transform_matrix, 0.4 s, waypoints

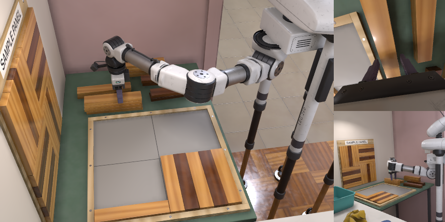R 786 -140 70, 0 0 -100, -11 -99 0, 57. Base. Camera 904 984 977, -20 -72 -67, -96 27 0
matrix: 0.994 -0.111 -0.005 0.786 -0.111 -0.994 -0.004 -0.140 -0.004 0.005 -1.000 0.070; gripper: 0.057
base: 0.000 0.000 0.000

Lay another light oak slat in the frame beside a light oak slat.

matrix: 0.994 -0.111 -0.004 0.786 -0.111 -0.994 -0.004 -0.139 -0.004 0.005 -1.000 0.070; gripper: 0.035
